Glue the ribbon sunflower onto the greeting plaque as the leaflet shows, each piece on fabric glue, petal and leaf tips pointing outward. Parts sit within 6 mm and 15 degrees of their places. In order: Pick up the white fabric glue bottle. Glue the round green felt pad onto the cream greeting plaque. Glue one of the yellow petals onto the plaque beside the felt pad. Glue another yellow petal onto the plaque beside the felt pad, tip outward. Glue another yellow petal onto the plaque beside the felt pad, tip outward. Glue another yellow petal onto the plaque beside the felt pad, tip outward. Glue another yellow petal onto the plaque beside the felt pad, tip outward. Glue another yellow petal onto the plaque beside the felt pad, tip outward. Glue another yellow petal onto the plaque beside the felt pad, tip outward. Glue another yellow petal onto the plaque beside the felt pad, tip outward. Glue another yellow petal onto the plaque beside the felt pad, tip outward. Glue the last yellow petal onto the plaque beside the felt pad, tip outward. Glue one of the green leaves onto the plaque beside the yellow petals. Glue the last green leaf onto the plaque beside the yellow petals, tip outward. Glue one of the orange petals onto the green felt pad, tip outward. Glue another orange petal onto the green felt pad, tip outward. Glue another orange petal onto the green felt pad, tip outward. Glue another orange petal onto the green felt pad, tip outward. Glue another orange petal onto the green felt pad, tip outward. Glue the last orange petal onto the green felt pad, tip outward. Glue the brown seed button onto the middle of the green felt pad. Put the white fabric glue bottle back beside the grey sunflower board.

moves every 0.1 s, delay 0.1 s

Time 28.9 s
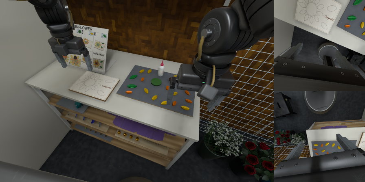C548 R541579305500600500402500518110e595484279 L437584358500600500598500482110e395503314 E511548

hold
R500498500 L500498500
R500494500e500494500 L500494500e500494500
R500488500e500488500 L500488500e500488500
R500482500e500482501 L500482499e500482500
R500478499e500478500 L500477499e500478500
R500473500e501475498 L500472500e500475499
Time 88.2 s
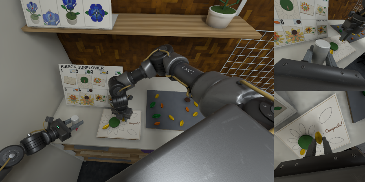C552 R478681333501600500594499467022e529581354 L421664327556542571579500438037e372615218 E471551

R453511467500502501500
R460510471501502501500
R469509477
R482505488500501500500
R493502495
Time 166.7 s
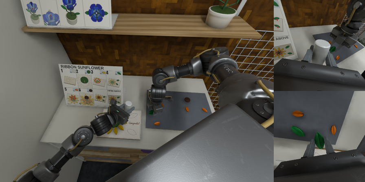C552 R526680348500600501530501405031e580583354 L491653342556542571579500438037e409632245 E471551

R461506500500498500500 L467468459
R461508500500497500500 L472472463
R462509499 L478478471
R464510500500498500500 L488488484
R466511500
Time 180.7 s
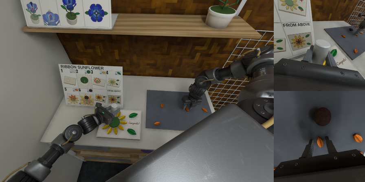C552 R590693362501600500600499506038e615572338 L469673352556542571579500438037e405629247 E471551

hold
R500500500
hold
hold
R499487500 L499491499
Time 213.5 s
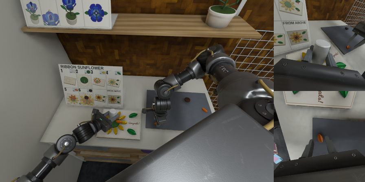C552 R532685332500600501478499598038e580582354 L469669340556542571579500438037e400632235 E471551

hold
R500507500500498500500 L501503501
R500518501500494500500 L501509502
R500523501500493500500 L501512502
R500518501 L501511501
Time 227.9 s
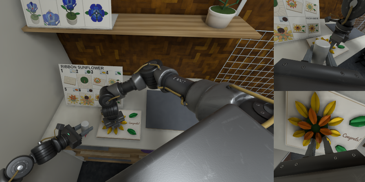C552 R469689326500600500589500545025e519593345 L436664319556542571579500438037e377621211 E471551

R500497500
R502486501e500490505
R506475503e504483510
R522474509e520481517
R539480516500500500534
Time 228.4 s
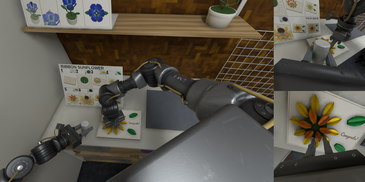C552 R470685327500600501589500545024e520590347 L436664319556542571579500438037e377621211 E471551

R553489522 L505500503
R557495524 L511500508
R558499524 L518500513
R557500524 L522501517
R557500523 L527501520
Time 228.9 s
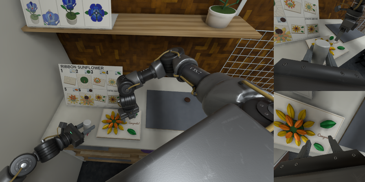C552 R492679336500600501589500545058e543584356 L439664321556542571579500438037e378623214 E471551

R557500523 L529501522
R558500523 L530501522
R557500523e555487496 L529501522
R557500523e553486493 L529502522
R556499524500501500500e552486490 L529503522
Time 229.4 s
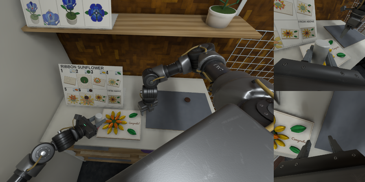C552 R520679347500600500589500545058e572580356 L453665331556542571578500438037e388628225 E471551

R556499524e549486488 L529504521
R556499523e548488485 L528505521
R556500523e545489483 L528506520
R557500523e540488483 L526506519
R557501524e535489483 L520506515
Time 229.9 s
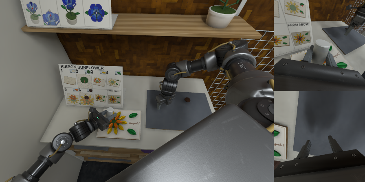C552 R547679359500600500590500545058e596574350 L467667342556542571578500438037e399631237 E471551

R556502523 L513505510
R557504523 L507503505
R556505523
R557507523
R555509522
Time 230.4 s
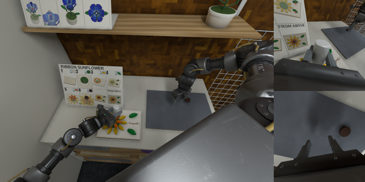C552 R575681370500600500590500545058e610570342 L473670347556542571579500438037e405632242 E471551

R547509520
R536507515
R520503509
R508501504
hold
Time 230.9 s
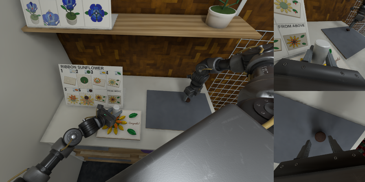C552 R595685379500600500590500544058e614571339 L473670347556542571579500438037e405632242 E471551

hold
hold
R499508500 L499505499
R498515500 L498510498
R498516500 L499512498
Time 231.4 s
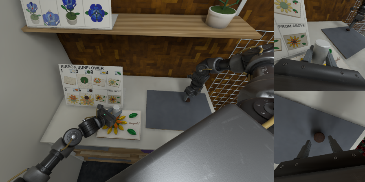C552 R595685379500600500590500544058e613571340 L473670347556542571579500438037e405632242 E471551

R500510501 L499509499
R500505500
L500501499
hold
R500500500500500500473
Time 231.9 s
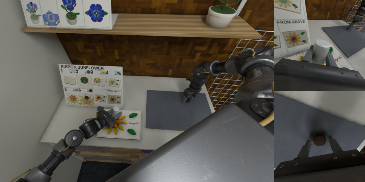C552 R595690379500600500590500544058e611574341 L473673346556542571579500438037e406632241 E471551

L500501500
hold
hold
hold
hold
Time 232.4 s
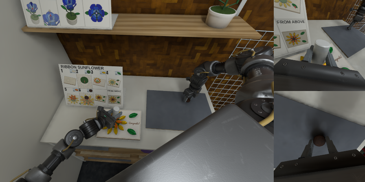C552 R595690379500600500590500544040e611575341 L473673346556542571579500438037e406632241 E471551

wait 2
R499486500 L500488499
R495473498 L497476498
R479468493e508480499 L485467492503501497500e476493491
R462475485 L472469484506501494500
R447485482 L460476478511501491500
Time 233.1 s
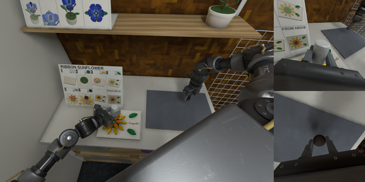C552 R590682377500600501590500544040e614570339 L469665344557540572578500438037e402631240 E471551

R442494480 L456483477514502488500
R440500480 L454488475516502487500
R442501480 L454488475517502486500
R442501480 L454488475517502486500
R442500480e464508519 L455488475516502486500
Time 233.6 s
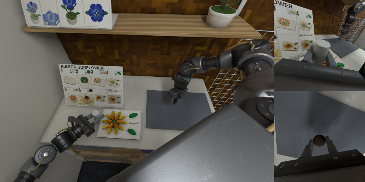C552 R563679368500600500590500544040e606570345 L448657333564511576576500436037e390630222 E471551

R441500480 L460489478514502488500
R441500480 L467491482514501493500
R441501480 L481495489522498510500
R442501480 L493498496531495529500
R442501480 L500499500537493540500
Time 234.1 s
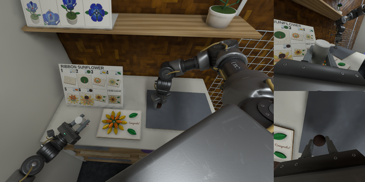C552 R535679359500600500590500544040e588575353 L433653324565486574576517437037e386629213 E471551

R441500480 L500499501538492543500
R441500480e442508507 L500501500538492543500e489489506
R441500480 L500500499538491543500
R442500480 L500500499538491543500
R441501480 L500500499538492543500
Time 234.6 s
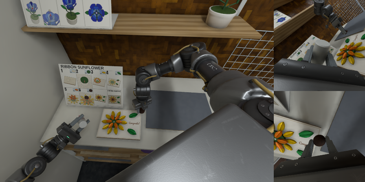C552 R506679349500600500590500544040e561580358 L433653324566486574540590482037e382625216 E471551

R442502480 L500499500538492543500
R441502480 L500500500538492544500
R442503480 L500500500539492544500
R442503480 L500500500539492544500
R451503483 L500500500538492543500
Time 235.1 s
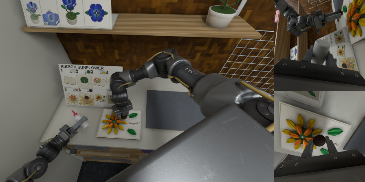C552 R478681339500600500590500544040e533585353 L433653324566486574468584544037e378621219 E471551

R461502486 L501499500539492543500
R478502492 L501500500539492543500
L501500500536492540500
L501500500524495527500
hold
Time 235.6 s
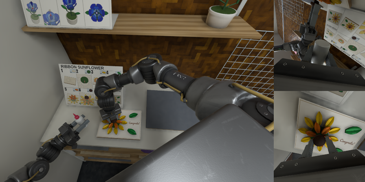C552 R465682335500600500590500545040e518587347 L433653324565486574426507567037e376618224 E471551

L501499500502500503500
hold
hold
L500500500
R500503501
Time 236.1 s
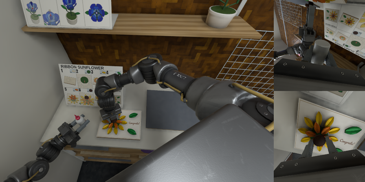C552 R465682335500600500590500545040e518587347 L433653324566486574425500566037e376617225 E471551

R499510501
R499515501
R499514501
R500508501
hold
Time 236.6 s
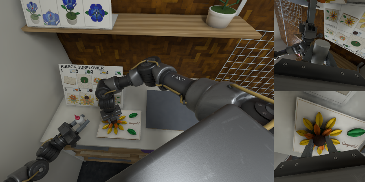C552 R464686335500600500590500544040e517589346 L433653324566486574425500566037e376617225 E471551

R501502499500500500510
R501502499500500500505
hold
hold
R500493500
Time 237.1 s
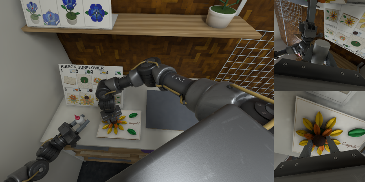C552 R464687335500600500590500544045e517590345 L433653324566486574425500566037e376617225 E471551

R500479500500499500500
R499466501502496503500e507477513
R498459502505491508500 Le500498503
R498456504508487511500
R499455506509485513500
